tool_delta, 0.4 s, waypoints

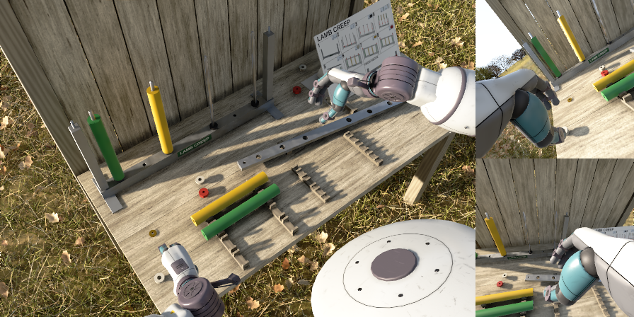R 196 891 841, -45 89 -8, -18 0 98, 50, tips 22 23 153, 33 94 155, 9 93 155. L -203 1153 497, -18 95 25, 55 31 -77, 51, tips 22 -23 153, 33 -93 155, 9 -94 155. Base. Camera 1326, -3 80 60, 100 4 0

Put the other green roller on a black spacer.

R499501500500500500499t500500500i500500500m500501500 L501500500500500500500t500500500i500500500m500500500 B515456500
